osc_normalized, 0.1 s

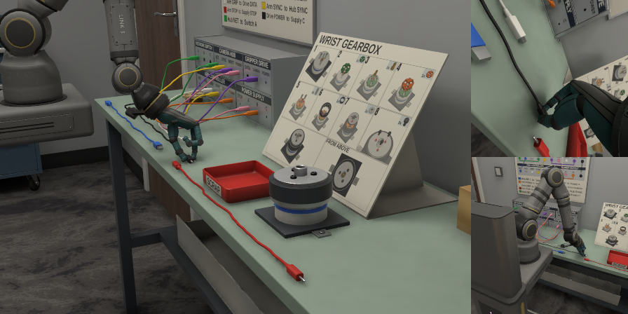R 357 -229 813, 4 -37 -93, 100 0 4, 4, tips 11 25 105, 14 48 106, 6 37 62. Base. Camera -45 -1523 1224, 35 89 -30, 93 -38 -4

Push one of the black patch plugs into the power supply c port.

[0.000, 0.000, 0.000, 0.000, 0.000, 0.000, 1.00, 0.000, 0.000, 0.000, 0.001, -0.006, -0.005, 0.000, 0.000, 0.000, 0.000, 0.000, 0.000]
